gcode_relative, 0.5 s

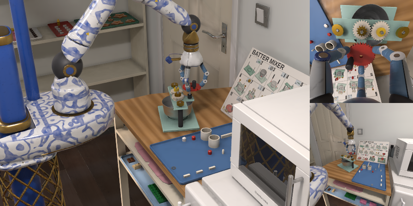R 537 -64 967, 0 -1 -100, 73 68 0, 63, tips 0 -40 146, 34 19 146, -35 20 146. Base. Camera -266 -1564 1753, 35 82 -45, 91 -41 -4

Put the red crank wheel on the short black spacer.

G91 G1 X-6.9 Y2.3 Z-6.5 A0.0 B0.0 C0.0 S42.3
